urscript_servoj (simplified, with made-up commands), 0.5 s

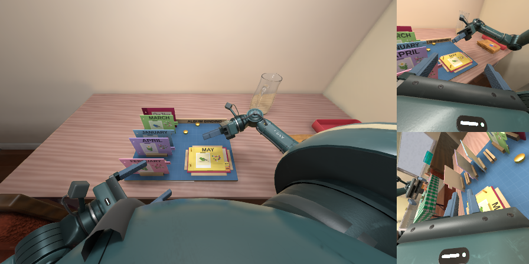R joints -1 45 0 101 -68 70 -35, 418 -231 916, 26 91 -32, 69 -41 -60, 20. L joints 18 55 -56 142 -136 19 1, 295 3 983, 32 -93 -20, -95 -33 1, 110. Torso joints 403. Base. Head -27 46. Camera 101 -36 1332, 62 -31 -72, -45 -89 0
right: servoj([-0.0155, 0.7866, 0.0029, 1.7713, -1.1793, 1.2270, -0.6160])
right: rq_move(208)
left: servoj([0.3163, 0.9641, -0.9846, 2.4720, -2.3773, 0.3325, 0.0133])
left: rq_move(0)
set_torso([0.403])
set_base([0.000, 0.000, 0.0000])
set_head([-0.4665, 0.8106])

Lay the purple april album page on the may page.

right: servoj([0.0358, 0.6806, -0.1078, 1.8417, -1.4104, 1.0601, -0.8321])
set_base([0.000, 0.000, -0.0001])
set_head([-0.4646, 0.8105])
